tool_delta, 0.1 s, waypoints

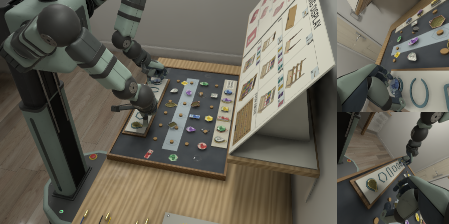R -89 723 804, 1 100 0, 12 0 99, 21, tips 14 16 91, 14 63 92, 5 36 62, -9 34 55. L -66 767 1087, -2 100 -2, -81 -2 -58, 20, tips 14 -17 91, 14 -62 91, 5 -36 59, -8 -35 52. Base. Camera 805, -2 65 76, 100 3 0

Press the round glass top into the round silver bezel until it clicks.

R500500500500501499499t500500500i499500500m500500500r500500500 L501499500500500500499t500500500i499500500m500500502r500501503 B499500500
